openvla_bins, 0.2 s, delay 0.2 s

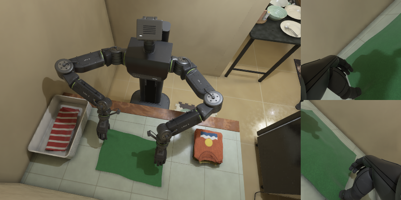R -264 204 1012, -4 56 83, -15 82 -56, 54, tips 13 6 104, 18 72 105, 3 73 105, -11 73 102, -23 75 92. L 39 326 948, -2 46 89, 16 -87 46, 42, tips 13 -12 104, 17 -67 105, 3 -67 105, -11 -68 103, -23 -69 92. Base. Camera 1909, 2 -46 -89

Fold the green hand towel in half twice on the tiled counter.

125 143 118 132 129 129 165 128 128 128 128 128 128 128 128 128 128 128 128 128 128 128 128 140 121 129 129 129 165 128 128 128 128 128 128 128 128 128 128 128 128 128 128 128 128 128 128
